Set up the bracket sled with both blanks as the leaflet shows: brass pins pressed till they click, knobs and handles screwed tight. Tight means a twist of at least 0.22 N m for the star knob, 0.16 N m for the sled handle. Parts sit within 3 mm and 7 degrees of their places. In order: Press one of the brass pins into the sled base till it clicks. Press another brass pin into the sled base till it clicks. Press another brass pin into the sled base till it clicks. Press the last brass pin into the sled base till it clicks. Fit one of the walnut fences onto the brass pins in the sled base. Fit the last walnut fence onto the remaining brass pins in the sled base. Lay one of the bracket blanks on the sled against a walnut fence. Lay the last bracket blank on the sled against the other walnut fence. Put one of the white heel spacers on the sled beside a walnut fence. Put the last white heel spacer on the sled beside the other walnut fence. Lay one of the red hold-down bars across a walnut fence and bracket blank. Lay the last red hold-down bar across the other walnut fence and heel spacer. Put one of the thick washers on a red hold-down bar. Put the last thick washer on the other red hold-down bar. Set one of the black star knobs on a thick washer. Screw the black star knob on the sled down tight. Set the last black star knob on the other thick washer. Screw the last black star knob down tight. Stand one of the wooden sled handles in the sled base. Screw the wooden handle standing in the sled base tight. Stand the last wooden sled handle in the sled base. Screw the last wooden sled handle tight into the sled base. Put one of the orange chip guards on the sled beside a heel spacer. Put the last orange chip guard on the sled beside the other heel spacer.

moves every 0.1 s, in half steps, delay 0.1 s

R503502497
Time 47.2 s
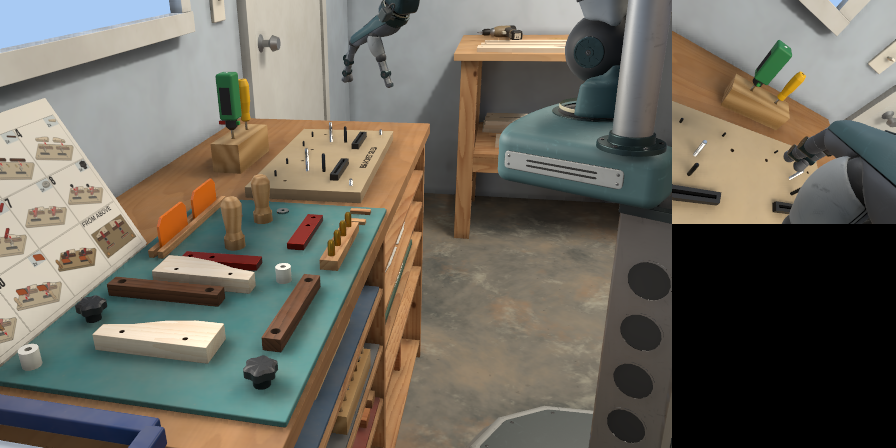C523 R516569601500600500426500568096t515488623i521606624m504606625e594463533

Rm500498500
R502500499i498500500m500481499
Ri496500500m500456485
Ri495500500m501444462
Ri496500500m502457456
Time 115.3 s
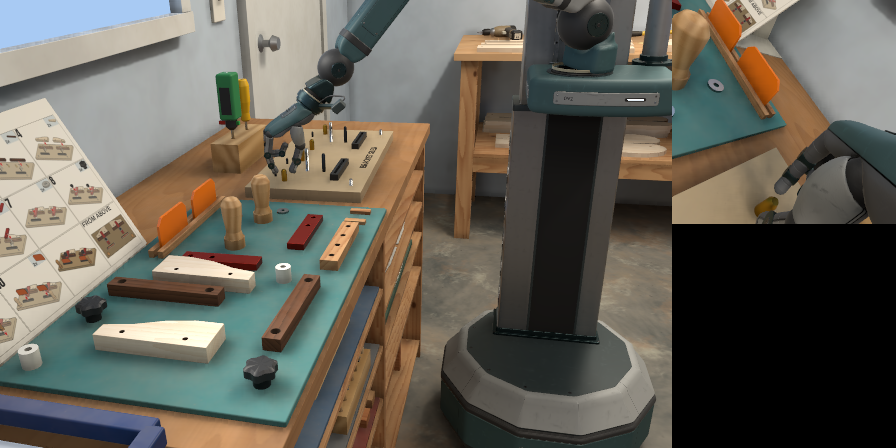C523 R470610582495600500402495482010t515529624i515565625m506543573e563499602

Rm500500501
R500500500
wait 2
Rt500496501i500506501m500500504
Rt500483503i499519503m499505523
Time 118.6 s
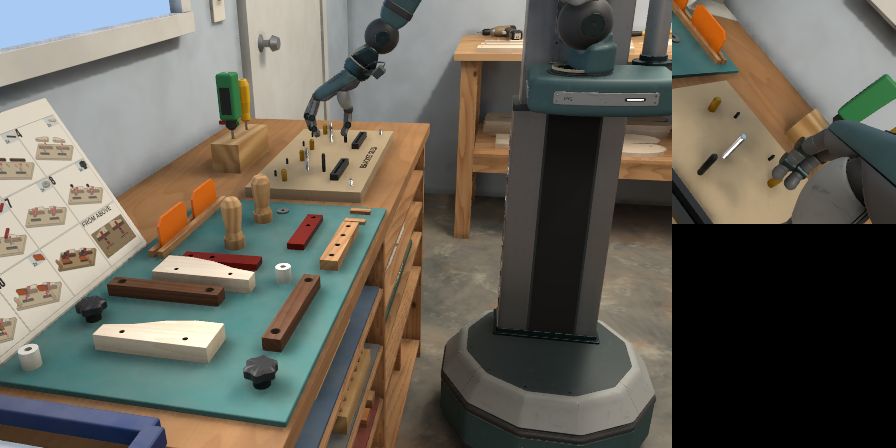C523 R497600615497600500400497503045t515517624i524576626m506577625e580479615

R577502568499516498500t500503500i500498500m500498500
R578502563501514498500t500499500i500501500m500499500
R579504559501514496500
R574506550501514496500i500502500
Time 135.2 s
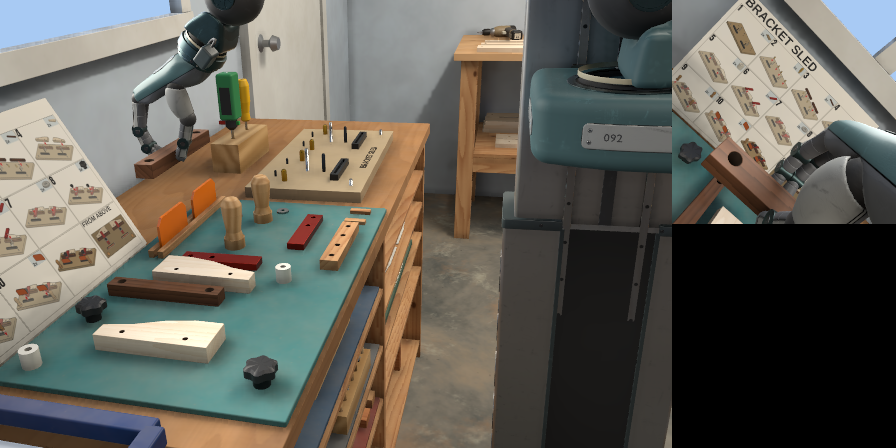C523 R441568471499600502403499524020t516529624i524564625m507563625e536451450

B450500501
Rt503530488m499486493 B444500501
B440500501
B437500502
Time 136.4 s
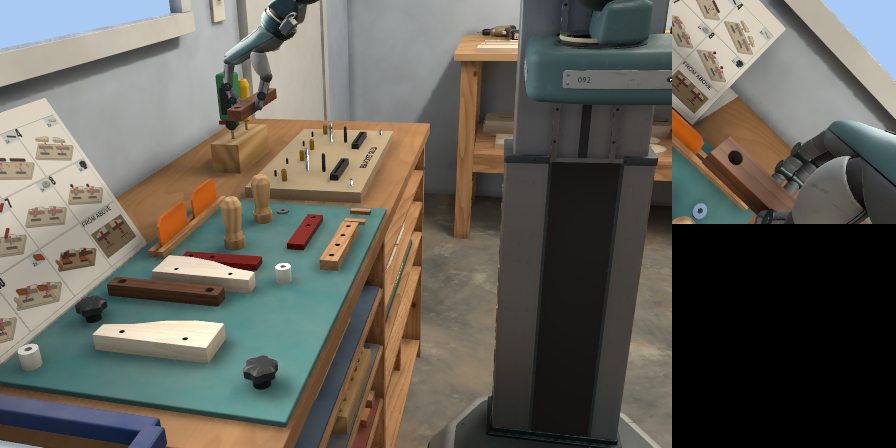C523 R460568549499600502403499523020t517529624i524564625m507563624e556451528

B441500502
B447500501
B452500501
B458500501
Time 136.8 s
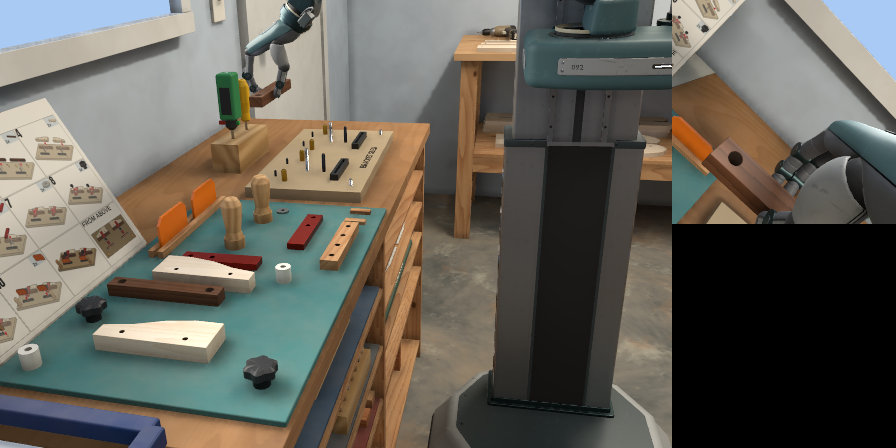C523 R465568571499600502402499522020t516529624i524564625m507564625e562451553

B465500500
B472500501
B480500501
B487500501
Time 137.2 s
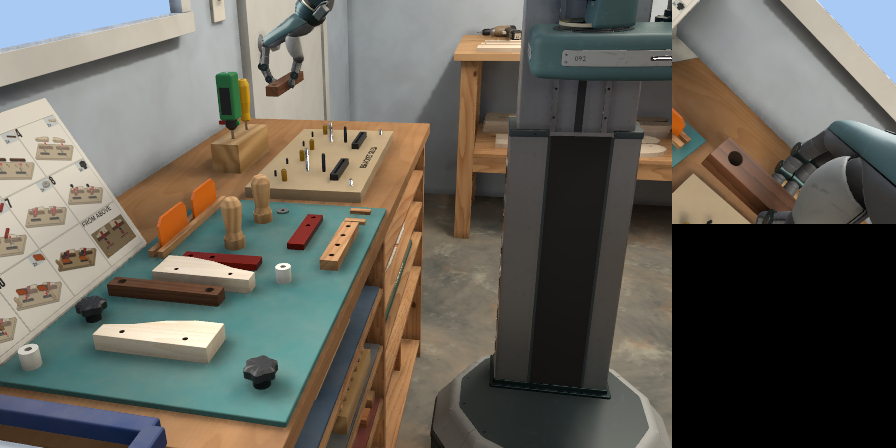C523 R472567590499600501402498522020t516529624i524564625m507564625e564452569

hold
hold
hold
hold
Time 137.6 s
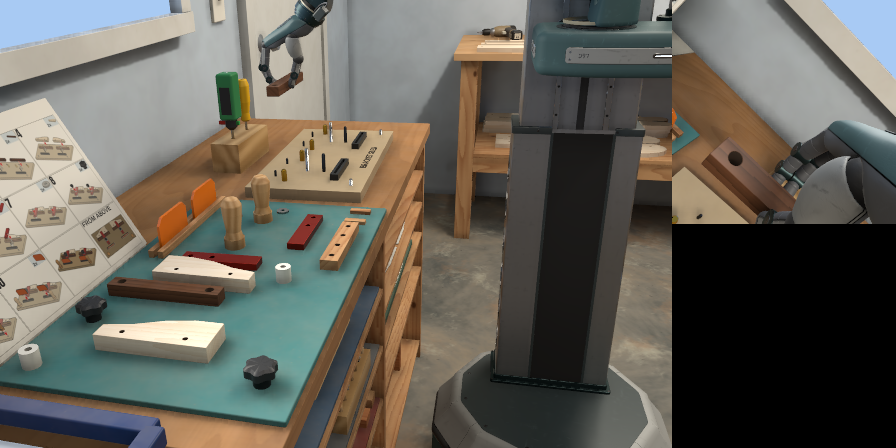C523 R470568594500600501402499521020t516529624i524564625m507564625e562455573

hold
Rt502530488
hold
hold
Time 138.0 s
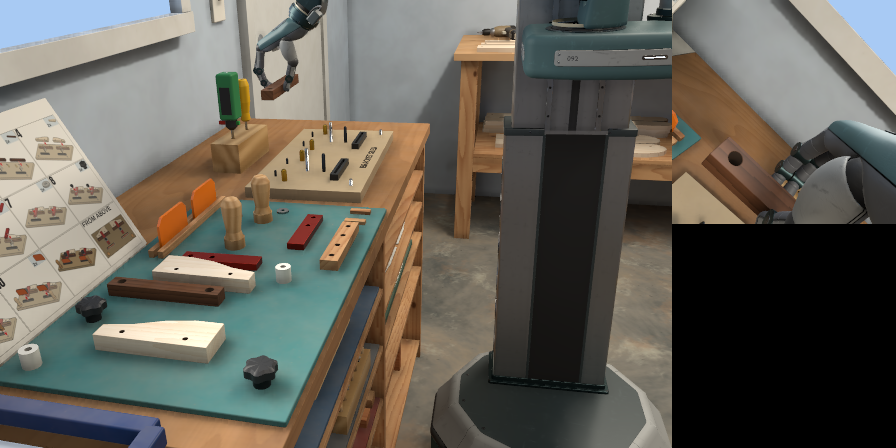C523 R468569591500600502402500522020t516529624i524564625m507564625e565452572

hold
hold
R501504496
R498512492e474532505
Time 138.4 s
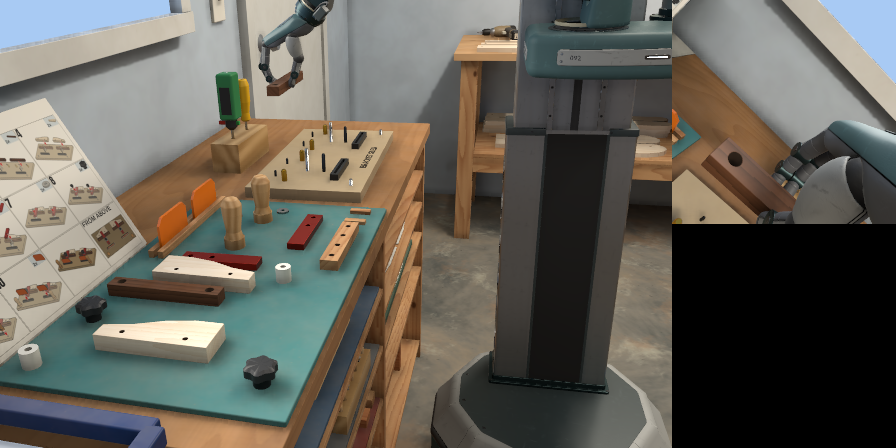C523 R471567592499600501402499522020t515529624i524564625m507564625e566451572

R495524491e476544505
R495538491e479556506
R495550489e479562506
R497556488e479562506
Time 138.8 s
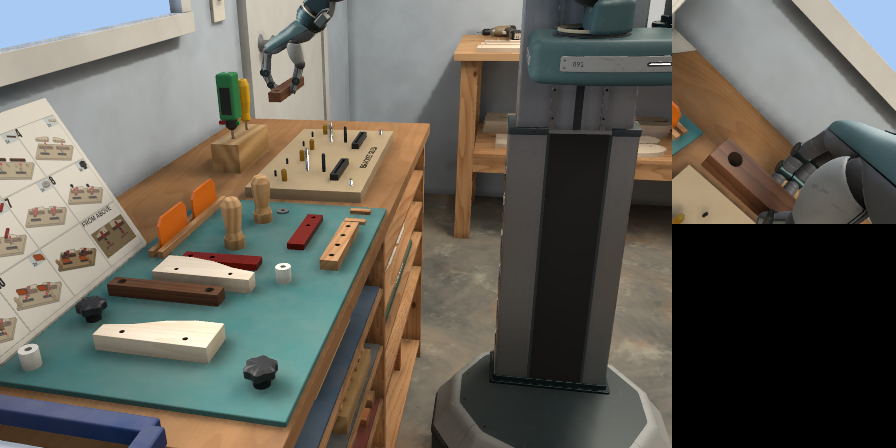C523 R472572593499600501402499521020t515529624i524564625m507564625e564457572

R496550487e483556505
R496542487e488550503
R498538486e490548503
R500536485e492548502
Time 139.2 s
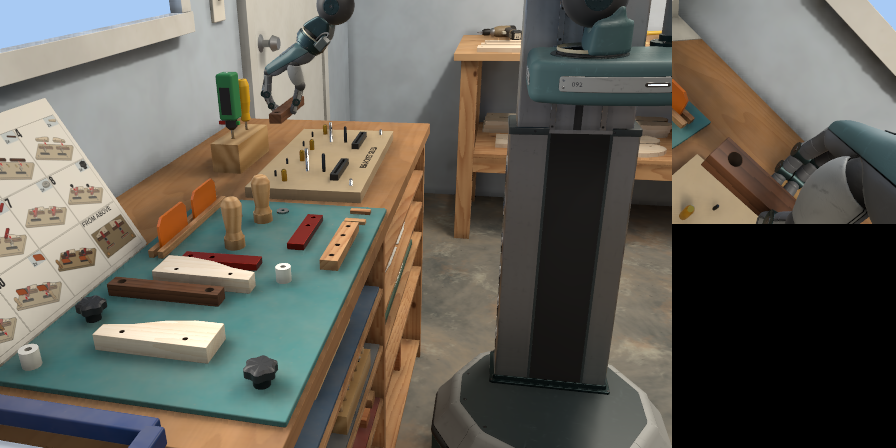C523 R471583593499600501402499521020t515529624i524564625m507564625e563467572

R501540487e490550503
R503540489e488552503
R504536491e490550503
R504532491e490550503
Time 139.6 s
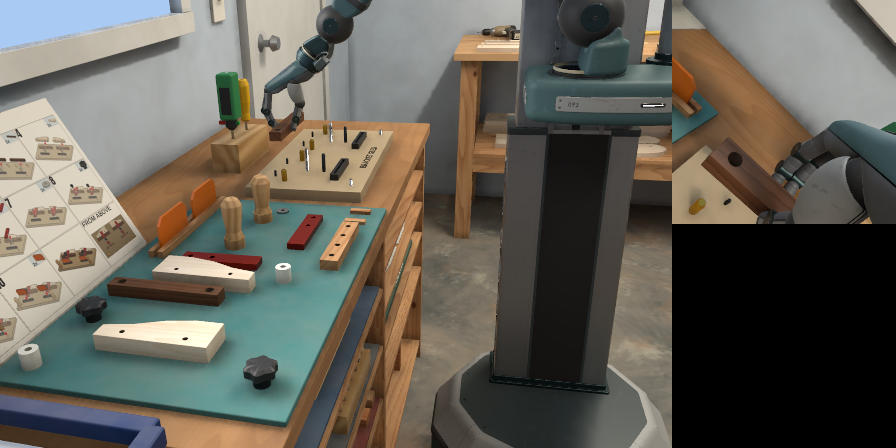C523 R471592592499600501402499521020t515529624i524564625m507564625e563476572

R506526490e492548502
R506514492e488536503
hold
hold
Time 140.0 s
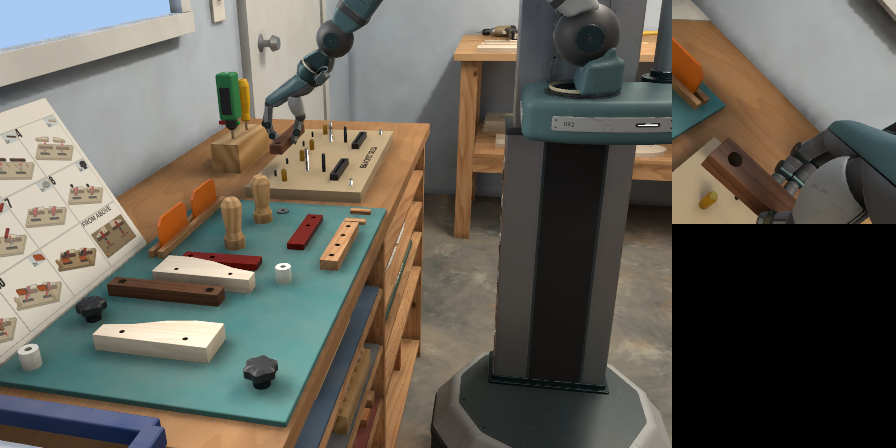C523 R471598592500600501402499522020t515529624i524564625m507564625e565482572

hold
hold
R507520504500502500500
R511538511500504500500
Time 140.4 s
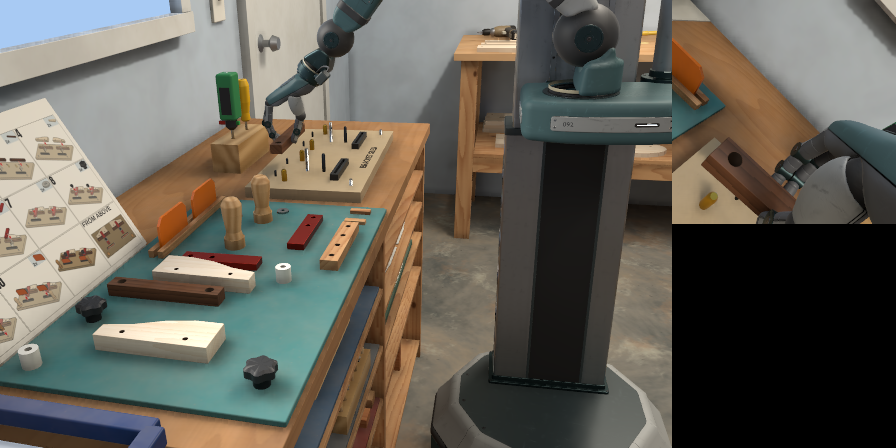C523 R471597592499600502402499522020t515529624i524564625m507564625e566481572

R510542514500504500500
R509534510501504502500
R505520503
hold
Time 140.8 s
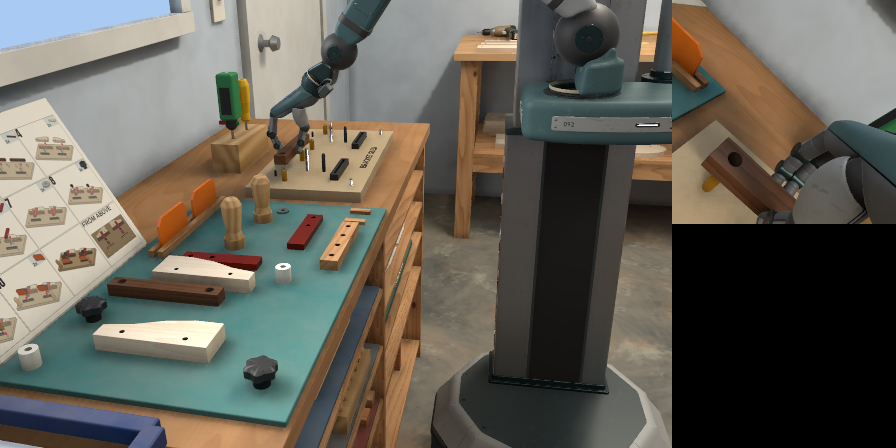C523 R472604594499600501403499524020t515529624i524564625m507564625e562485574

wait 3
R503500495
R502500493t502529488
R502500491500500500500
hold
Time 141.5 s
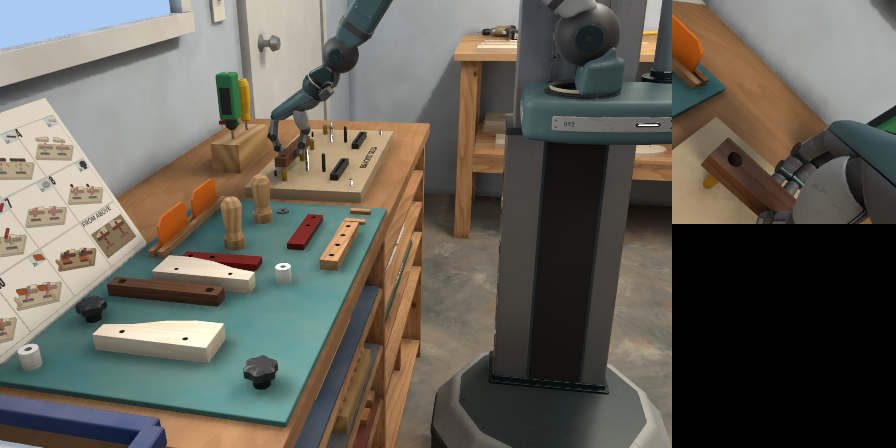C523 R473606595499600501403498525020t515529624i524563625m507564625e562485574

hold
R501506496502498499500
R501512496504496499500
R501510496504496501500
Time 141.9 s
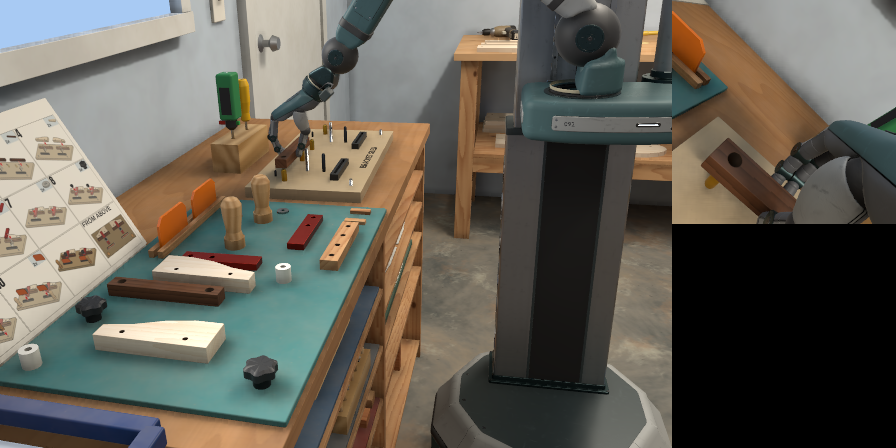C523 R473606595499600501403499524020t515529624i524563625m507564625e561485574

hold
hold
hold
R503502495
R503506495
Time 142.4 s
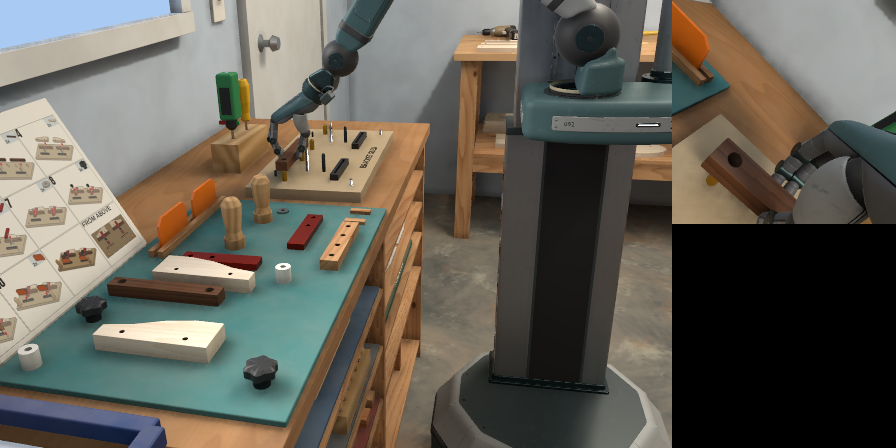C523 R472607595499600503402498522020t515529624i524563625m507564625e561486574

R503508495
R500510494
R500510494
R503510495
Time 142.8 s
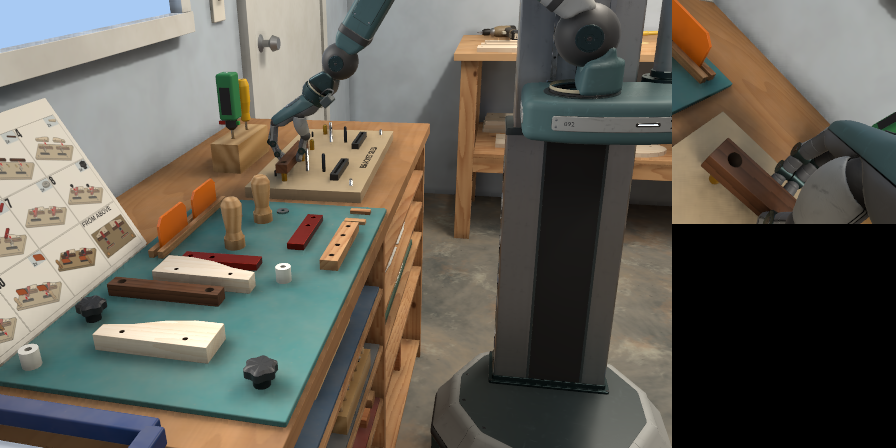C523 R472609595499600503402498522020t515529624i524563625m507564625e560487574

R503510495
R503510495
R503510495
R503510495
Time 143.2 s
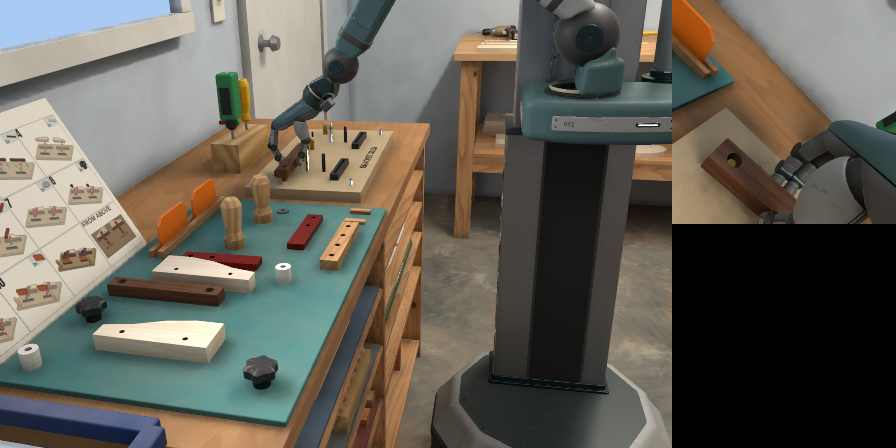C523 R472611595499600503402498522020t515529624i524563625m507564625e559488575

R502510493
R502510493
R502510493
R500512494500500500500
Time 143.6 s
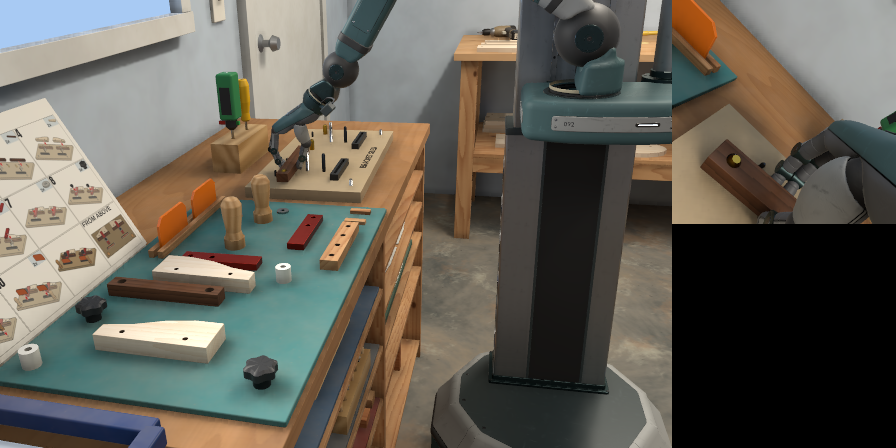C523 R473613595499600503402498522020t515529624i524564625m507564625e558489575

R500510494
hold
hold
Rt502522493i499488496m499489496
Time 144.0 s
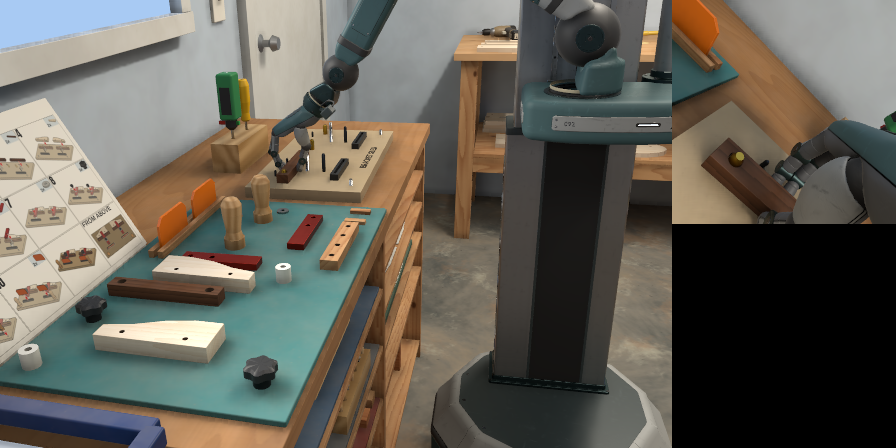C523 R473615595499600503403498522020t515529624i524563625m507564625e557491575

Rt501508498i500496499m500496499
Rt500499500i500501500m500501500
Rt500497500i499503500m500503500
Rt500496500i499505500m500505500
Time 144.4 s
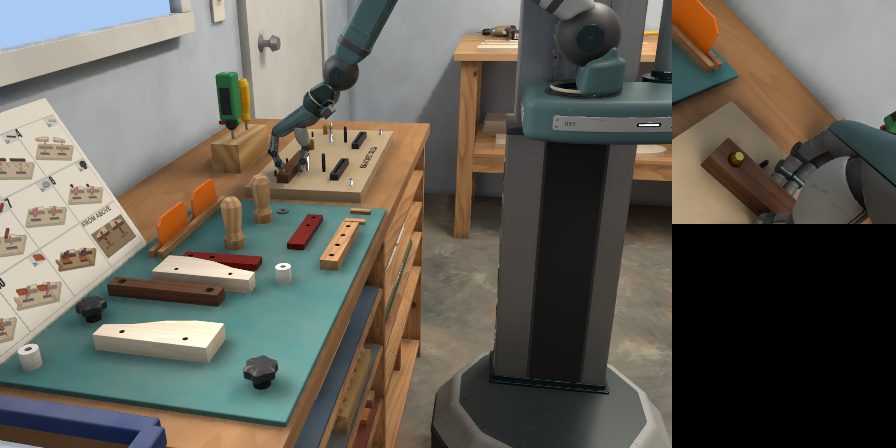C523 R472614595499600503402498522022t515527624i524564626m507565625e557491575

Rt500493500i500509500m500508500
Ri500507500
Rt500497500i500504500m500504500
Rm500501500
